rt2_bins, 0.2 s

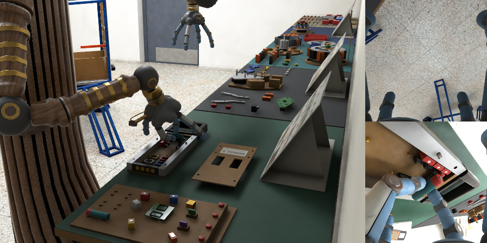R 477 -10 47, 12 51 -85, 3 86 51, 12, tips 0 -14 178, 115 0 177, 0 17 178, -116 0 177. L 249 868 216, 0 0 -100, 0 -100 0, 195, tips 0 110 179, 110 0 179, 0 -110 179, -110 0 179. Base. Camera 1000 -1324 619, -33 88 -35, 94 35 -1

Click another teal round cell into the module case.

0 128 128 120 128 128 128 255 128 128 128 128 128 128 128 128 128 128 128 128 128 128 128 128 128 128 0 128 128 128 128 128 128 128 128 128 128 128 128 128 128 128
